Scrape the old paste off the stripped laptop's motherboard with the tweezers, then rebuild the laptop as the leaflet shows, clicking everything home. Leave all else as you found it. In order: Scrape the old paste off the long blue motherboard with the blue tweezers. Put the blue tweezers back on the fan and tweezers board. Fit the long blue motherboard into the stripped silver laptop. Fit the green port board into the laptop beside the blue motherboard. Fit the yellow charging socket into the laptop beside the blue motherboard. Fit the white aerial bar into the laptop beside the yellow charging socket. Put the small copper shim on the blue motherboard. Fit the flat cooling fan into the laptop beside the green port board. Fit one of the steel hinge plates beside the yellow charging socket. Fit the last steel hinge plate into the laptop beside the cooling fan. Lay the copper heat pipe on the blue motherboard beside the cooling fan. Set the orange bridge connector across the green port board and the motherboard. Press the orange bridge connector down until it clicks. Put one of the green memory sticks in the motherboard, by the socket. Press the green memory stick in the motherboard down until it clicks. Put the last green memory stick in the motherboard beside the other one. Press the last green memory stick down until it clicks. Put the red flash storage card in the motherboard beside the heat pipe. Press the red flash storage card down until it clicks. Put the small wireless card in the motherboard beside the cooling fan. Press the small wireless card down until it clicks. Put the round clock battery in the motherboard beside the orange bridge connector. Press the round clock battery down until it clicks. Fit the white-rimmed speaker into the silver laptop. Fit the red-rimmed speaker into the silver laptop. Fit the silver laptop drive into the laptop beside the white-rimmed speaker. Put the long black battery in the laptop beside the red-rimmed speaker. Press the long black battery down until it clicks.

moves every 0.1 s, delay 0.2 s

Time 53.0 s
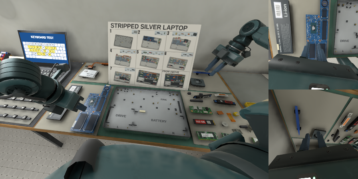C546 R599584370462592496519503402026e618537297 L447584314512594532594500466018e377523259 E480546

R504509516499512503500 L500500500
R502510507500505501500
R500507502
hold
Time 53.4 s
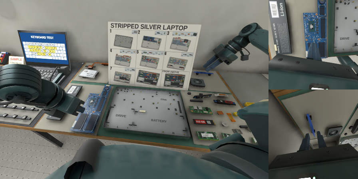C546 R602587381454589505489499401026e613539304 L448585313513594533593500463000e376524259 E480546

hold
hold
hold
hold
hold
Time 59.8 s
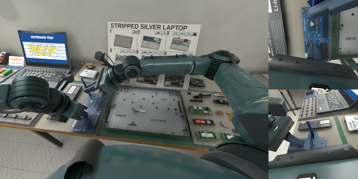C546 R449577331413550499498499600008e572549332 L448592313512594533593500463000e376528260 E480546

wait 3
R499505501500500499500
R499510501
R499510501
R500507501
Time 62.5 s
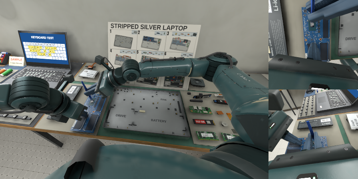C546 R449581332414550499498499600008e571551332 L448593313512594533593500463000e376529260 E480546

R498502485
R499502487
R500502496
R501502508
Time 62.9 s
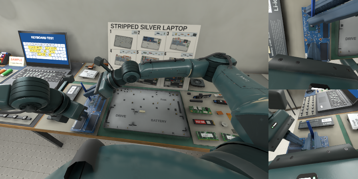C546 R448581328414550499498498600008e571551332 L448593313512594533593500463000e376528260 E480546

R501502516
R501502514
R500502505
R499502493
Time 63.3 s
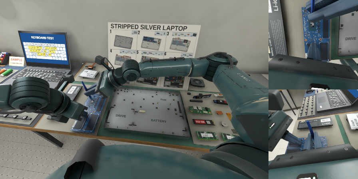C546 R449581332414550499498499600008e571551332 L448593313512594533593500463000e376529260 E480546

R498502485
R498502487
R499502496
R501502508
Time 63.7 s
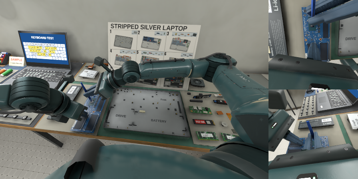C546 R448581328414550499498498600008e571551332 L448593313512594533593500463000e376528260 E480546

R502502516
R501502513
R500502505
R499502493e498498501
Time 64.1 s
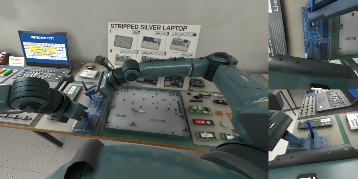C546 R449581332414550499498499600008e571551332 L448593313512594533593500463000e376529260 E480546

R498502486
R498502487
hold
R502502498
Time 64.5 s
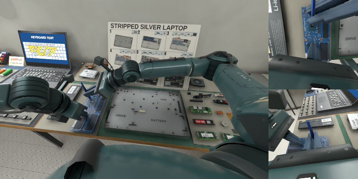C546 R448580329414550499498498600008e571550332 L448593313512594533593500463000e376528260 E480546

R504502500
R505502508
R504502516
R502502514
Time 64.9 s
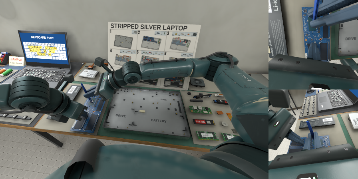C546 R449580328413550499498499600008e572550332 L448593313513594533593500463000e376528260 E480546

R500502505
R499502493
R498502485
R498502487
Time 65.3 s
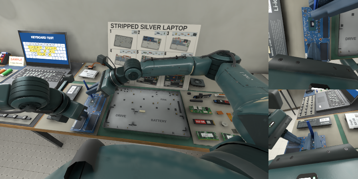C546 R450580331414550499498499600008e573549332 L448593313512594533593500463000e376528260 E480546

R499502496
R501502507
R501502515
R501502514
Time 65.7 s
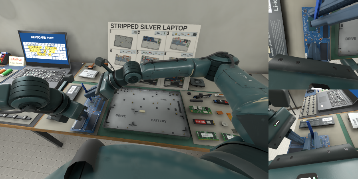C546 R450580328414550499498499600008e572550332 L448593313512594533593500463000e376528260 E480546

R500502505
R499502493
R498502485
R499502487
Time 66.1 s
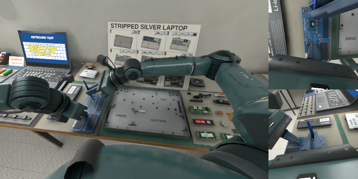C546 R450580332414550499498499600008e573549332 L448593313512594533593500463000e376528260 E480546

R500502496
R501502508
R501502516e502492501
R501502514e500493501
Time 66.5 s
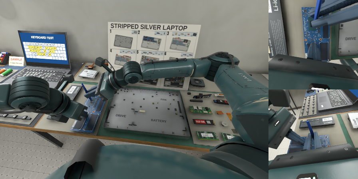C546 R450580328414550499498499600008e572550332 L448593313512594533593500463000e376528260 E480546

R500502505e500495501
R499502493e499502500
R498502486e498504500
R498502487e498504500
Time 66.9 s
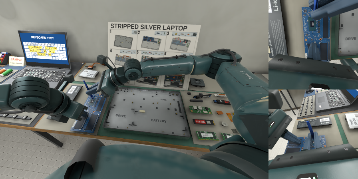C546 R450581332414550499498499600008e573548332 L448593313512594533593500463000e376528260 E480546

R499502496
R501502507
R501502515
R501502514
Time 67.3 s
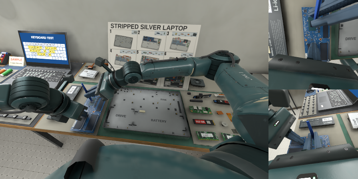C546 R450581328414550499498499600008e572549332 L448593313512594533593500463000e376528260 E480546

R500502505
R499502493
R498502485
R498502487
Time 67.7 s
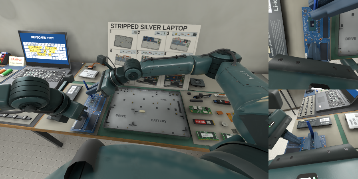C546 R450581332414550499498499600008e573548332 L448593313512594533593500463000e376528260 E480546

R499502496
R501502507
R502502515
R501502514
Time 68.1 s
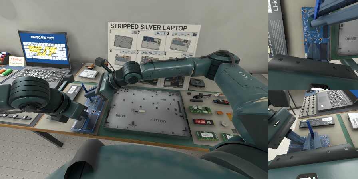C546 R450581328414550499498499600008e572549332 L448593313512594533593500463000e376528260 E480546

R500502507
hold
hold
hold
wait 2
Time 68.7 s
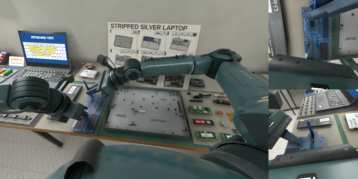C546 R450581332414550499498499600008e573548332 L448593313512594533593500463000e376528260 E480546

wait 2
R500492501 L499500500
R503482502499501499500 L499492500
R518478502497508496500 L500484500
R536484503495517493500 L500479500
R550495506494524490500 L500484500
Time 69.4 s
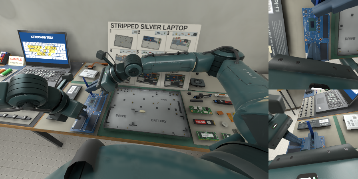C546 R452576332414552500500500600008e573546332 L448590313513594532593500463000e376528259 E480546

R557503507492527488500e536488485 L500489500
R561507506492528488500 Le502493500
R563508506492528487500
R563508505491529487500
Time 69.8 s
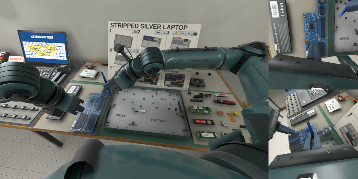C546 R473573335427565523536507593008e587540327 L448583313513594532593500463000e376524258 E480546

R563509505491529487500
R563507505492529487500 L500500501
R564507503491529488500
R566507503490529489500
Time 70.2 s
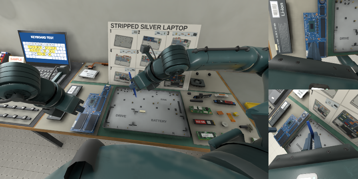C546 R500577337453579540572508569008e600537319 L448584313513594532593500463000e377523258 E480546

R567507502488530491500
R567507501486531494500
R567506500485531498500
R566506500485531502500
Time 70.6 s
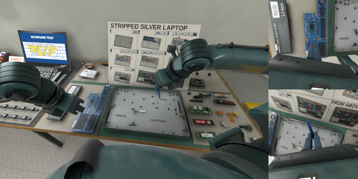C546 R528579338483590541595504531008e611536308 L448584313513594532593500463000e377523259 E480546

R565506500484531504500
R564506499484531504500
R563505499484531504500
R563505499485531504500e510502468
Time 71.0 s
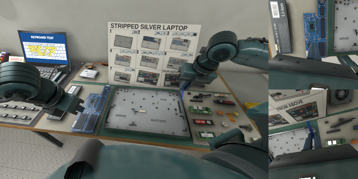C546 R557582338495597523598509483008e623535288 L448584313513594532593500463000e376523259 E480546

R562505501485532504500e507503474
R560504505485532505500e503501485
R554503513485533507500e500499499
R540502529488534509500e497501517
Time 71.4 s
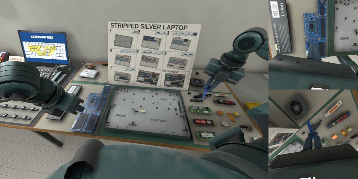C546 R584584337494600503579506438008e627536273 L448584313513594532593500463000e377523259 E480546

R525501546491534511500
R512500558494533513500 L500500500
R505499564496532514500
R503499566497531514500
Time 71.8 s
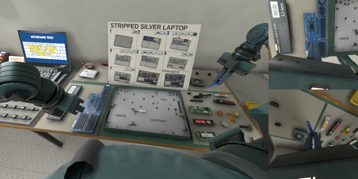C546 R599584351477597493538502408008e626536279 L448584313513594532593500463000e377523259 E480546

R502501561497528513500
R501512545499521509500
R499522527500512505500
R499523512500505501500
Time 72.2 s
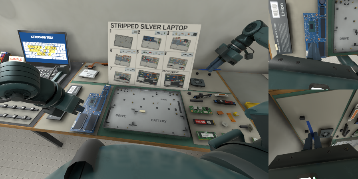C546 R601585376456590502496500400008e617536299 L448584313512594532593500463000e377523258 E480546

R499517505
R499512501
R499510500
hold
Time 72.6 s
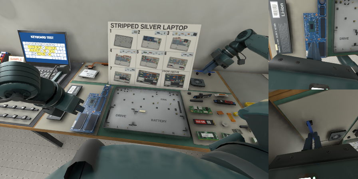C546 R601593381455589505488499401008e614539304 L448584313513594532593500463000e377523259 E480546

R500502500
hold
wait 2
R500501500500500501514
hold
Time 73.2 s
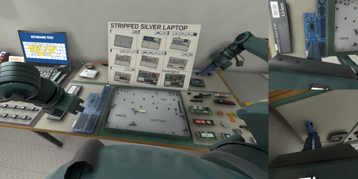C546 R601595381455589505489500401008e613539305 L448584313513594532593500463000e377523259 E480546

R500500501500500500500
hold
R500498500
R500493500
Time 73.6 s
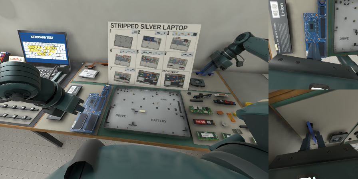C546 R601595381454589505489499401022e613539305 L448584313513594532593500463000e377523259 E480546

R500485500
R500478499
R500477499e502491499
R500482500
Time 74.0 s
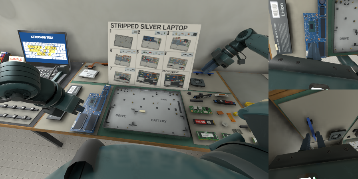C546 R601591381454589505489500401022e613539304 L448584313513594532593500463000e377523259 E480546

R499488500
hold
R500498500
hold
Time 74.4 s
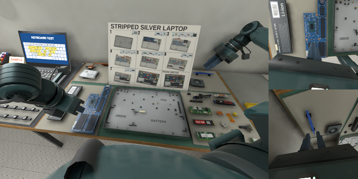C546 R601585381454589505488500401022e614537304 L448585313512594532593500463000e377523259 E480546

hold
B500500499
B500502492
B501506479
B503511463
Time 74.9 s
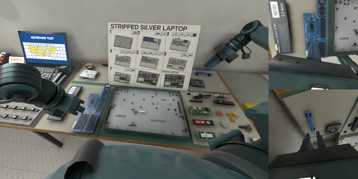C546 R601584381454589505489500401022e614537304 L448585313513594532593500463000e377523258 E480546

B505515449
B506517439
B506519432
B506520428
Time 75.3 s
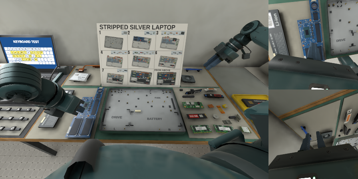C546 R601585381455589505488500401022e613537307 L448585313512594532593500463000e377523256 E480546

B507520428
B507519432
B506517440
B504514451
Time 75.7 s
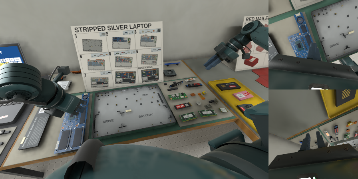C546 R601584381454589505488500401022e613537307 L448585313512594532593500463000e377523256 E480546

B503510464
B502506479
hold
hold
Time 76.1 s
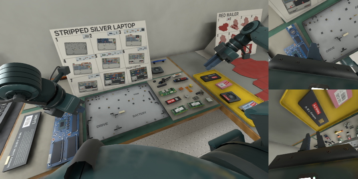C546 R601584381454589505488500401022e614537305 L448585313512594532593500463000e377523258 E480546

hold
hold
R493498494501494498500 L499500499499494500540
R484496487503488496500 L497500498499486499540
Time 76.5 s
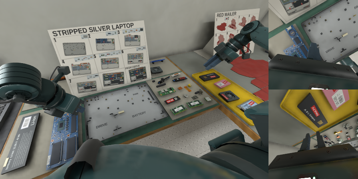C546 R601585381454589505488500401022e614537304 L448585313512594532593500463000e376523259 E480546

R474494478505479493500 L495500497498476499540
R467492471506472490500 L494501496497467498540
R462490467506468489500 L494501495497463498540
R460489465507467488500 L493501494496461498540e507495510
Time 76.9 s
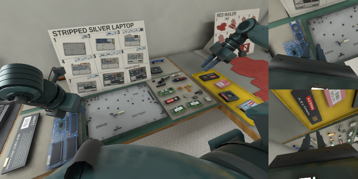C546 R593583374461592500512505401022e616536300 L446585312505595532599498489024e377523260 E480546

R459490465507466488500 L493501494496461498540e509494511
R459490466506466489500 L493501494497461498540e508497510
R461490469506467489500 L493501494497460497540e505498507
R464491471506469490500 L494501493497460497532e506498507
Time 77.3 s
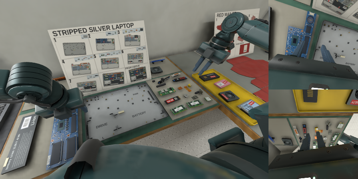C546 R576578360480598495558508419022e619535295 L444585309492596526590496544060e380521264 E480546

R470492476505474492500 L494501493497461497500e506498506
R476494481503480493500 L495501493498460497500
R483495487502487495500 L495501493498460497500
R489497492502492497500 L495501493499460497500
